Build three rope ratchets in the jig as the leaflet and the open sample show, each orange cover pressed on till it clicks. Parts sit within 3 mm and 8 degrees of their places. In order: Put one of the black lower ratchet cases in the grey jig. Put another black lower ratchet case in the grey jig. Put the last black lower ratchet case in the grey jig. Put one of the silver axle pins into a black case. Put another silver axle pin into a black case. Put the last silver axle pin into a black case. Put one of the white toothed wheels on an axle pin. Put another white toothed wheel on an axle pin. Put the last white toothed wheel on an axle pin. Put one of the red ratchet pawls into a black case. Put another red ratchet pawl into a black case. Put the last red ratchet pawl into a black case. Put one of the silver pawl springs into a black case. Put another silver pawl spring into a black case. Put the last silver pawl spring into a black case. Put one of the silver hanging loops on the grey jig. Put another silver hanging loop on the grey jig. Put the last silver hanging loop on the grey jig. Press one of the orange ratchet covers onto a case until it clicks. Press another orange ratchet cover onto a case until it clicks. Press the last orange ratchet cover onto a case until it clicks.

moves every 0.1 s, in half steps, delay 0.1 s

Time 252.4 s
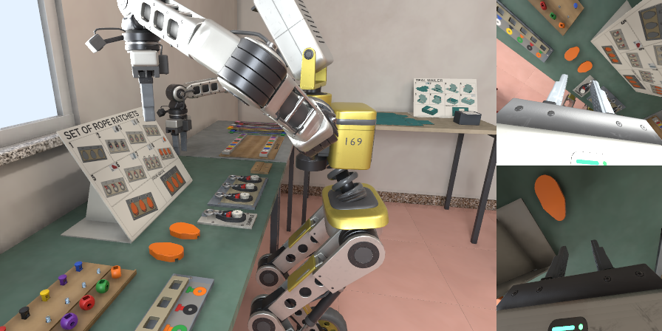C519 R430588554501600500526500597044e492528590 L448533421500600500469500595044e500508381

R399530480501480503500
R423548478502486501500
R457550483502492501500
R483540490
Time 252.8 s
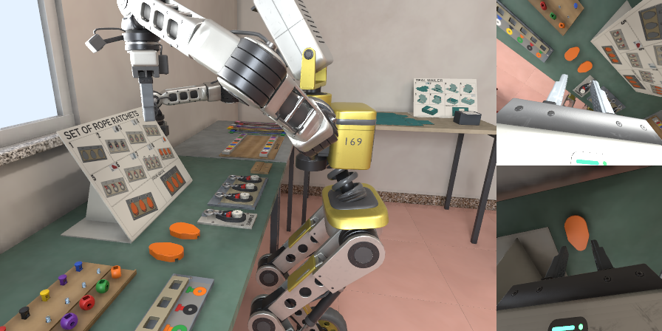C519 R414595551501600500516500599044e483533576 L448533421500600500469500595044e500508381

R495524497
hold
hold
R501500498
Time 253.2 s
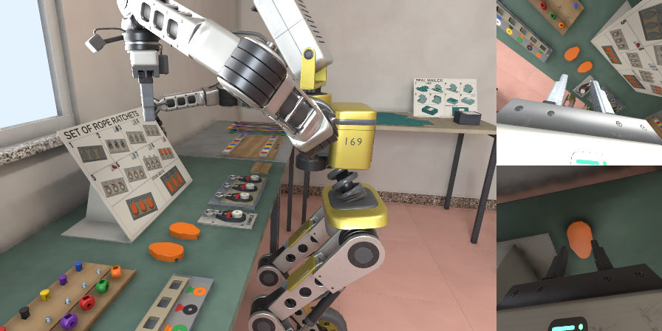C519 R413599550500600500515500599044e481537573 L448533421500600500469500595044e500508381

hold
hold
hold
hold
